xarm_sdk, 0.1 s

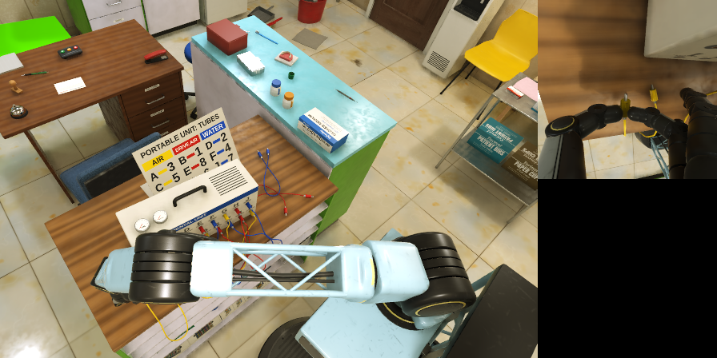R 659 402 61, 7 -16 -98, -19 -97 14, 6, tips 0 -19 158, 30 95 177, 0 10 160, -30 94 176. Base. Camera 147 449 1303, 36 -47 -80, -70 -71 9
arm.set_servo_cartesian([659.1, 401.9, 60.9, 171.8, -5.9, -10.3])
arm.set_gripper_position(32)
arm.move_thumb(0.0, -18.9, 157.8)
arm.move_index(30.3, 94.5, 176.5)
arm.move_middle(0.0, 10.1, 159.8)
arm.move_ring(-30.3, 94.2, 176.2)
base.move(0.0, 0.0, 0.0)

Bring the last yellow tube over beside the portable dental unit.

arm.set_servo_cartesian([666.3, 401.2, 21.6, 172.5, -6.3, -10.2])
arm.set_gripper_position(0)
arm.move_thumb(0.0, -14.2, 155.3)
arm.move_index(30.3, 94.2, 176.7)
arm.move_middle(0.0, 0.3, 153.8)
arm.move_ring(-30.3, 95.0, 176.1)
